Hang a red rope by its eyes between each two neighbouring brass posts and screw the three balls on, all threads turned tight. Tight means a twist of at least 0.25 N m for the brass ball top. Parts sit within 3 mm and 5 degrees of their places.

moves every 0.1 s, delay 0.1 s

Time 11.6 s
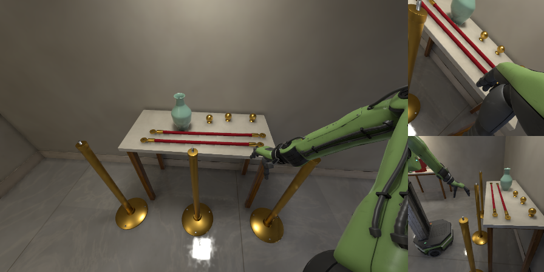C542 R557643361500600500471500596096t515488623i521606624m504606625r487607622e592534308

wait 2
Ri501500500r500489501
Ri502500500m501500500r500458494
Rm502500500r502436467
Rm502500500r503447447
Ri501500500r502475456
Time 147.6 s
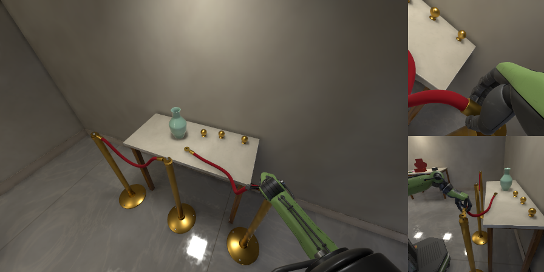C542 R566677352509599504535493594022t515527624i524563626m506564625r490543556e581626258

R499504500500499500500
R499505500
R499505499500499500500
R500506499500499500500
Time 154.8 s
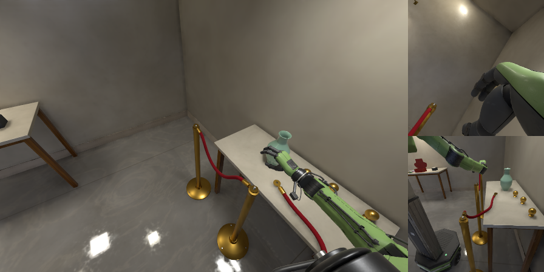C542 R568644373455558569468418548048t515515624i524578626m506579625r490541566e599608265

hold
hold
hold
hold
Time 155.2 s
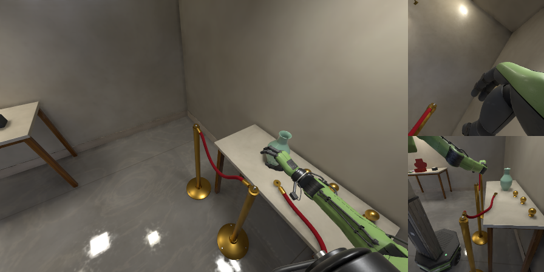C542 R568644373455558569468418548048t515515624i524578626m506579625r490541566e599608264

R500502500 B500500500
R500507500e500507500
R499515500e500515500
R500523500e499523500
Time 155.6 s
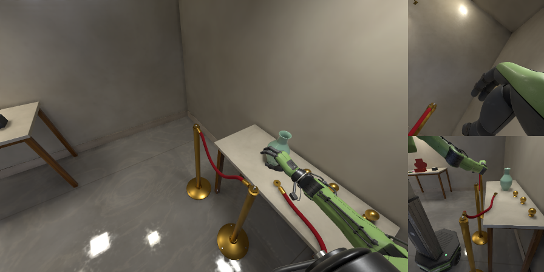C542 R568645373455557569468418548048t515515624i524578626m506579625r490541566e599610264

R500528501e497527499
R500528501e497526500
R499525501e499525500
R500524501e500523500
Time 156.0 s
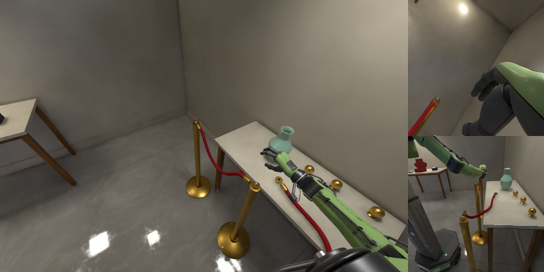C542 R568646373456557569469418548048t515515624i524578626m506579625r490541566e598609264

R500521501e501521501
R500514501e503516501
hold
hold
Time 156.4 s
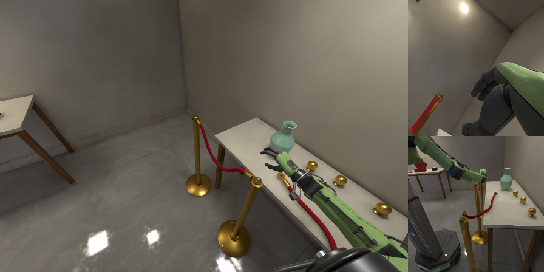C542 R568645373456557569469418548048t515515624i524578626m506579625r490541566e599609265

hold
hold
hold
R508508499493503500500
